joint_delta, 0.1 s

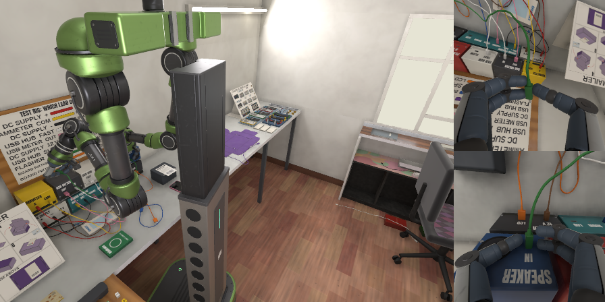R joints -1 5 85 -40 -91 -80, 510 -285 938, 10 -1 -99, 11 99 0, 19, tips 0 -19 130, 12 18 130, -12 18 130. L joints -22 -7 132 -46 -106 -81, 463 164 1157, 48 -7 -88, 6 100 -5, 6, tips 0 12 127, 12 -11 129, -12 -11 130. Torso joints 826. Base. Camera -447 716 1757, 28 -82 -50, -94 -33 2

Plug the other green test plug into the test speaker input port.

R499496507500497499501t500500500i500500500m500500500 L500500500500500500494t500496498i500503499m500503499 B500500500
